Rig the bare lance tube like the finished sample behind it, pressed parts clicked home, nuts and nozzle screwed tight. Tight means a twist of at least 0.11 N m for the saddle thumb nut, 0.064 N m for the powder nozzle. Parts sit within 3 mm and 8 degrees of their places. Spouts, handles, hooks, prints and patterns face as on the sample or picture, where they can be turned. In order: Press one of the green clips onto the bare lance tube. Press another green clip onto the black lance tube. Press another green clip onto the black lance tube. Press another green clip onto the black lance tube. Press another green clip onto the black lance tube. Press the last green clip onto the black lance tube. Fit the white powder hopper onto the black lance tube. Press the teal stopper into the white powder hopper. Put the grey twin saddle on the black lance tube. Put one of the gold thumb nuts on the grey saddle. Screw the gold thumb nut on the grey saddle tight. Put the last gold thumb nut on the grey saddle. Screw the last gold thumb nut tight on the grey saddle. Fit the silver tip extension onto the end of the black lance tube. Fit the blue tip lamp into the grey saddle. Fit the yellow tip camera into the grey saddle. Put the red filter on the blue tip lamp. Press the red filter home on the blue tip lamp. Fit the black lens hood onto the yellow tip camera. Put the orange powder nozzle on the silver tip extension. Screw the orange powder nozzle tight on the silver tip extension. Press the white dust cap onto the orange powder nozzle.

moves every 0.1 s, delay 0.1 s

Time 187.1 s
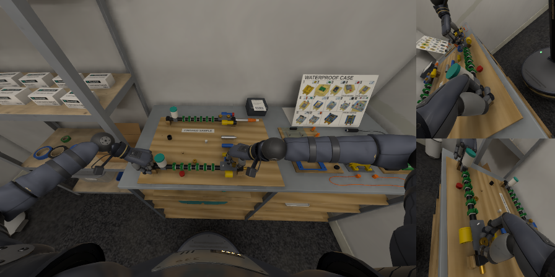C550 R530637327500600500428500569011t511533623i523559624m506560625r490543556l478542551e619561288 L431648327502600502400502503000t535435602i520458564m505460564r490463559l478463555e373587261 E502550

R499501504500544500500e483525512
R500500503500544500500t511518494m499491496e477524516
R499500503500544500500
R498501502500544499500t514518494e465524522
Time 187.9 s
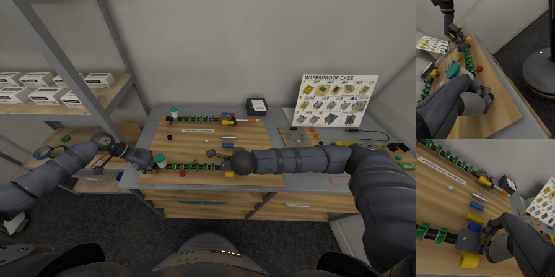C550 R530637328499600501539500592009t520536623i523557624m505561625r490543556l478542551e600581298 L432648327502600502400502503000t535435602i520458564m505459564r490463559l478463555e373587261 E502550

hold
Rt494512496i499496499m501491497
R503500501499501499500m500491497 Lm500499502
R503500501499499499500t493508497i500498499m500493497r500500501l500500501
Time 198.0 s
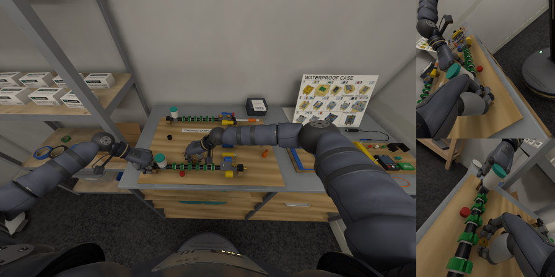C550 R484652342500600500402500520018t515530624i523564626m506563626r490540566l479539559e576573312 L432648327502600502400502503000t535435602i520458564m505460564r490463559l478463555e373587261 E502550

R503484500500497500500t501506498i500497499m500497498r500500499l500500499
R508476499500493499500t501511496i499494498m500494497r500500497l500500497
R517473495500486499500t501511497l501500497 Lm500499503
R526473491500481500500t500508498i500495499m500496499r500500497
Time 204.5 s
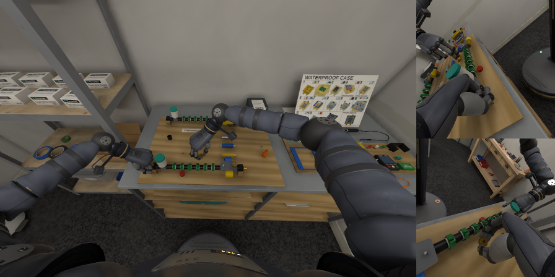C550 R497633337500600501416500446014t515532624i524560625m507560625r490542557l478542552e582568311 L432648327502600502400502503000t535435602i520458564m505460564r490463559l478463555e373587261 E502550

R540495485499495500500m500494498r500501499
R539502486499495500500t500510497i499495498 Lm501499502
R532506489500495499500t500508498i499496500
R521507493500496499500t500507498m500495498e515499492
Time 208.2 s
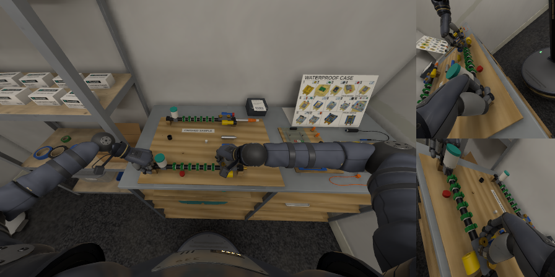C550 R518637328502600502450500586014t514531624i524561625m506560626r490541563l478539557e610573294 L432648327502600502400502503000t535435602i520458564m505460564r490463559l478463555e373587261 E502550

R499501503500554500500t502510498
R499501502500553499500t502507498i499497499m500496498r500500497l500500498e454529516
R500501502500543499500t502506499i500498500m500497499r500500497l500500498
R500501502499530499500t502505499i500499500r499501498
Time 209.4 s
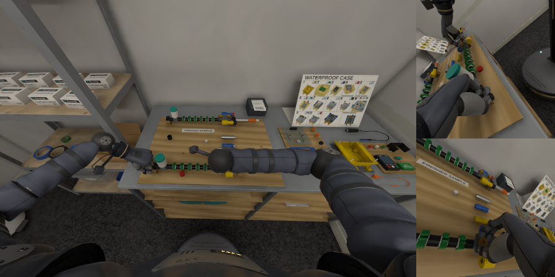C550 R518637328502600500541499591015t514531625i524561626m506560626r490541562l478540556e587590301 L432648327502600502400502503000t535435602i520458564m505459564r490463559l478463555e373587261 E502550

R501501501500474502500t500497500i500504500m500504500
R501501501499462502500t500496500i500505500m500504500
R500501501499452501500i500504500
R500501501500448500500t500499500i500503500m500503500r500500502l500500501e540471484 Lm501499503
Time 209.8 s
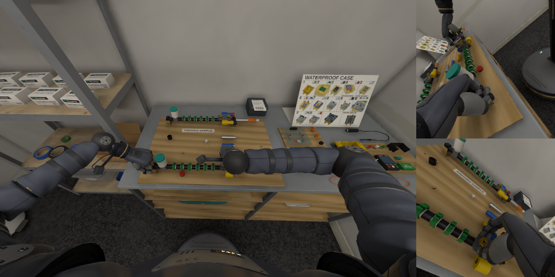C550 R518637328500600500487500599024t514527625i524565626m506565626r490541560l478540555e602582297 L432648327502600502400502503000t535435602i520458564m505459564r490463559l478463555e373587261 E502550

R500500501500447500500r500499503l500500502
R500500502499451500500
R500501502499456501500i499500500r500499503e513466499 Lm500499503
R500501502499460501500r500500502l501500502e503461507
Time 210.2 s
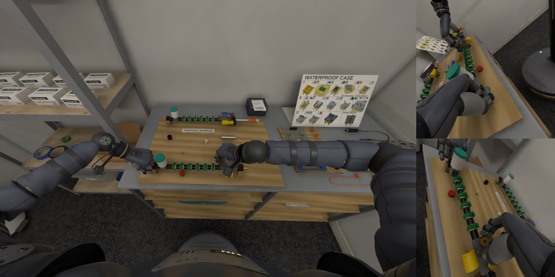C550 R518637328501600500424501565025t514527625i524567626m506567626r490540564l478540557e612568294 L432648327502600502400502503000t535435602i520458564m506460564r490463559l478463555e373587262 E502550

R500500503500465501500t501501500r500500502
R500500504500470501500
R500501503499472500500r500500501l500500501
R500501503500470499500l500499501e492505506
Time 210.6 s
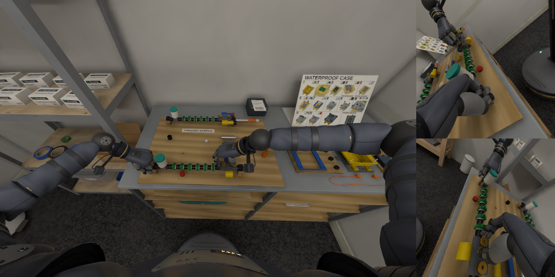C550 R519637328500600500404500528025t515527625i523567626m506567626r490540565l479540558e611558297 L432648327502600502400502503000t535435602i520458564m506460564r490463559l478463555e373587261 E502550

R500501502500467500500 Lm499499503
R500501501499465501500
R499501502499460500500
R499501501500453500500 Lm500499502
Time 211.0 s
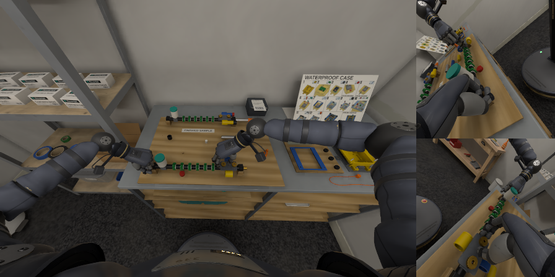C550 R519637328500600500404500471024t515528625i523567626m506567626r490540566l478539559e604564301 L432648327502600502400502503000t535435602i520458564m505460564r490463559l478463555e373587261 E502550

R499501501500448500500
R499501502500447500500e459504522
R499501502500446499500
R500500502500446499500e454498519
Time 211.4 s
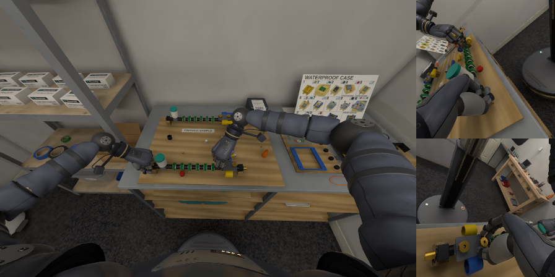C550 R518636328499600500444500417024t515528625i523567626m506567626r490540566l478539559e593567307 L432648327502600502400502503000t535435602i520458564m505460564r490463559l478463555e373587261 E502550

R500501502500447499500 Lm501498502
R500501502500447499500e458493513
R500501502501454499500
R500501503501466499500
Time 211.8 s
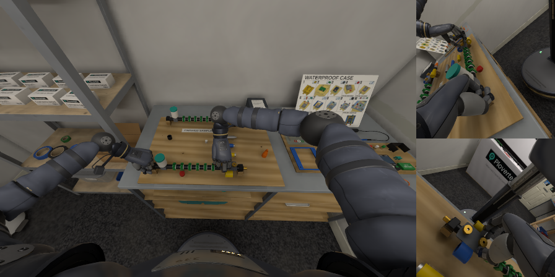C550 R518636328499600499519500402024t515528625i523567626m506567626r490540566l478539559e575566314 L432648327502600502400502503000t535435602i520458564m506460563r490463559l478463555e373587261 E502550

R500502502500480499500 Lm500499503
R500501502500492499500
hold
hold
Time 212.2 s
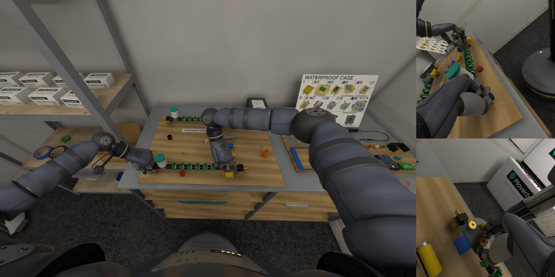C550 R518636328500600500543500410024t515528625i523567626m506567626r490540566l478539559e569565315 L432648327502600502400502503000t535435602i520458564m506460564r490463559l478463555e373587261 E502550

R500501502500503500500t500505500i500494500m500495500
R500501502500505500500t500506500m500494500
R500501502500504500500
R500501502500503500500t500504499i500498499m500499499
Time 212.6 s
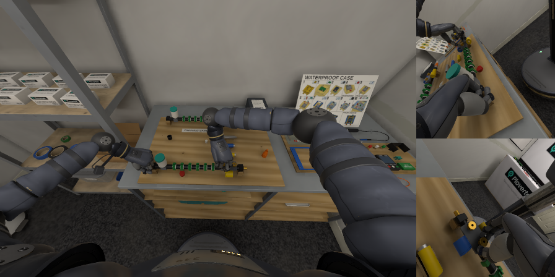C550 R518636328500600500539500408016t515531625i523562626m506562626r490540566l478539559e570565315 L432648327502600502400502503000t535435602i520458564m506460564r490463559l478463555e373587261 E502550

R500501501500504500500t501509497i500497498m500498498r500500497l501500498
R500501501499507500500e503497500
R500501501499517500500t501510497i499496499m500497499r500500497l501501497
R500501502500528500500t502511497i499496499m500497499r500500497
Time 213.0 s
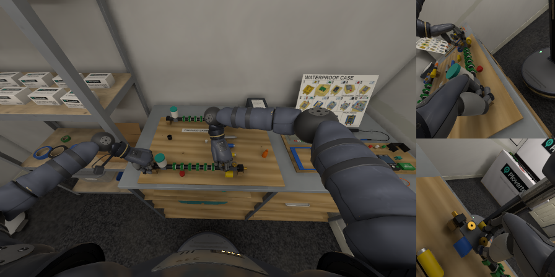C550 R518636328500600500526500403014t515532624i524561625m506561624r490540563l479539557e572565315 L432647327502600502400502503000t535435602i520458564m506460564r490463559l478463555e373587261 E502550

R500501501500540500500i499495499r500500497l500500498
R500501501500548500500t502512496i499493498m500495498r500500497l500500498e538504488
R500501501500552501500r500500497l500500498
R500501501500553501500l500501498e545501482
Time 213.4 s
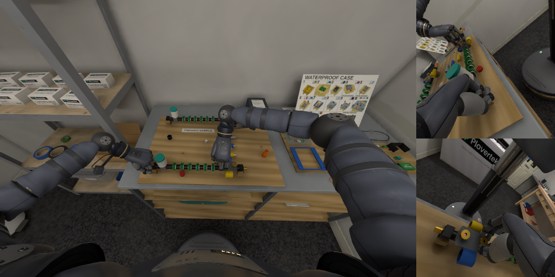C550 R518637328501600501460501408013t515533624i524561625m507561624r490540560l479540554e586567310 L432648327502600502400502503000t535435602i520458564m506460564r490463559l478463555e373587261 E502550

R500501501500553501500r500501497l500501498
R500501502500552501500e542495478
R500500502500551501500
R500500502500549500500r500501499l500501498
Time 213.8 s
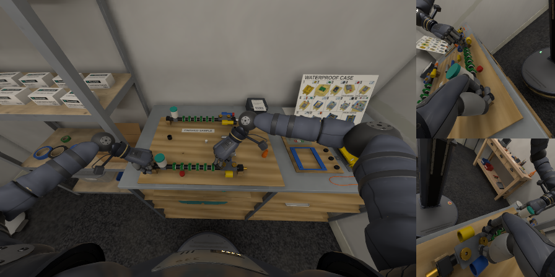C550 R518637328500600500411501455013t515533624i524561625m507560624r490541557l478541552e600566304 L432648327502600502400502503000t535435602i520458564m506460564r490463559l478463555e373587261 E502550

R499501502500541500500e520478489
R499501502500532501500 Lm499498502
R500500502500527500500r499501499
R500500502500526500500e503482499
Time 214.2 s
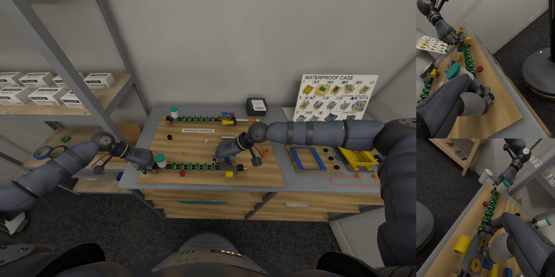C550 R519637328500600500401500515013t515533624i524561625m507560624r490542557l478542551e609557298 L432648327502600502400502503000t535435602i520458564m505459564r490463559l478463555e373587261 E502550

R499501501500526500500
R499501501499527500500
R499500501499527500500 Lm501499503
R499501502500529500500
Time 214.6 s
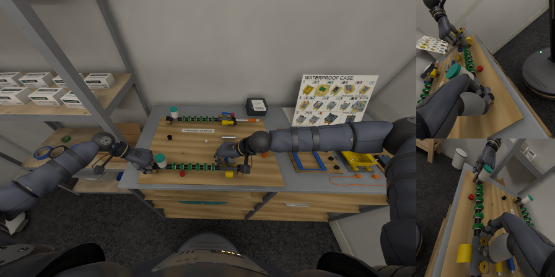C550 R519637328500600500412500547013t514533624i524561625m507560624r490542556l478542551e610556297 L432648327502600502400502503000t535435602i520458564m505459563r490463559l478463555e373587261 E502550

R499501502500537500500t503512497r500501500
R499500502500546500500e490533501 Lm501499503
R499500502500551500500
R499500503500553500500e468530515
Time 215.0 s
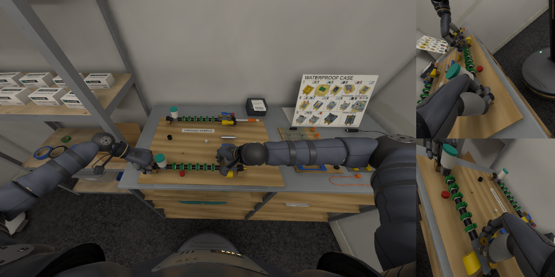C550 R518637328499600499461500592013t515533624i524561625m507561624r490543556l478542551e607572296 L432648327502600502400502503000t535435602i520458564m506460564r490463559l478463555e373587261 E502550

R499500503500553499500 Lm500499503
R499500503500552499500e456527517
R500500502500542499500
R500500502500528499500
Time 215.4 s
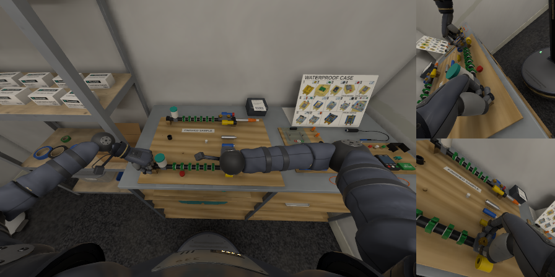C550 R518637328499600500525500597013t515532624i524560625m507560624r490543556l478542551e595581302 L432648327502600502400502503000t535435602i520458564m506460564r490463559l478463555e373587261 E502550

R500500502499515499500
hold
hold
R500500502500500499500 Lm499499503
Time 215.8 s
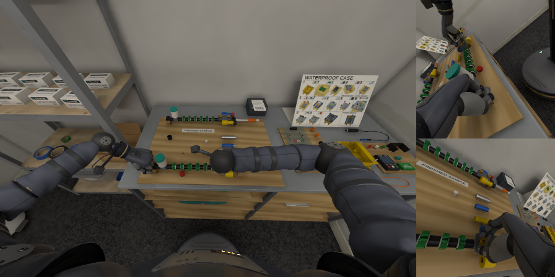C550 R518637328499600500543500590013t515532624i524560625m507560624r490543556l478542551e588586303 L432648327502600502400502503000t535435602i520458564m506460564r490463559l478463555e373587261 E502550

hold
R500500502500499500500t502507498i499497499m500497499
R500500502500496500500t500501500i500499500m500499500 Lm500499502
R500500502500489500500t500499500i500501500m500502500
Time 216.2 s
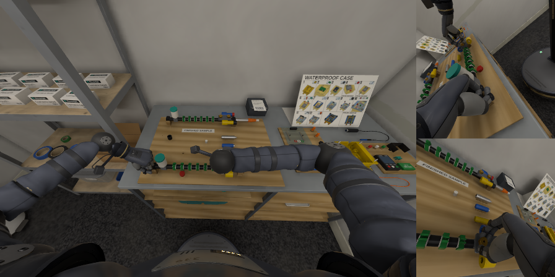C550 R518637328500600500541500591014t515532624i524561625m507560624r490543556l478542551e589585303 L432648327502600502400502503000t535435602i520458564m505460564r490463559l478463555e373587261 E502550

R500501501499479500500t500498500i500503500m500503500e518485498
R500502501499467499500t500497500i500504500m500505500 Lm501498502
R500502501500456500500
R500501501500449500500t500498500m500501500e541473483
